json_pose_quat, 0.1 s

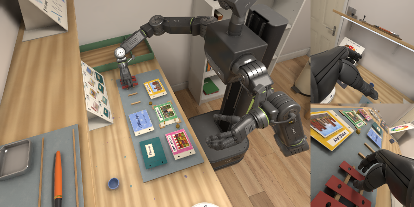R 570 -223 31, 0 5 -100, -1 100 5, 27, tips 13 19 104, 20 59 105, 5 60 105, -8 34 56, -18 33 50. L 397 455 410, 72 -56 -41, -64 -76 -8, 81, tips 13 10 103, 18 -89 104, 3 -90 105, -11 -90 102, -24 -88 86. Base. Camera 626 745 946, -13 -63 -76, -95 29 -7
{"right": {"position": [0.570, -0.223, 0.031], "rotation": [0.001, -0.003, 1.000, 0.027], "gripper": 0.027, "thumb": [0.013, 0.019, 0.104], "index": [0.020, 0.059, 0.105], "middle": [0.005, 0.060, 0.105], "ring": [-0.008, 0.034, 0.056], "little": [-0.018, 0.033, 0.050]}, "left": {"position": [0.397, 0.455, 0.410], "rotation": [0.153, 0.782, -0.308, 0.520], "gripper": 0.081, "thumb": [0.013, 0.010, 0.103], "index": [0.018, -0.089, 0.104], "middle": [0.003, -0.090, 0.105], "ring": [-0.011, -0.090, 0.102], "little": [-0.024, -0.088, 0.086]}, "base": [0.000, 0.000, 0.000]}

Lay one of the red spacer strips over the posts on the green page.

{"right": {"position": [0.570, -0.223, 0.025], "index": [0.020, 0.060, 0.105], "middle": [0.005, 0.059, 0.105]}}
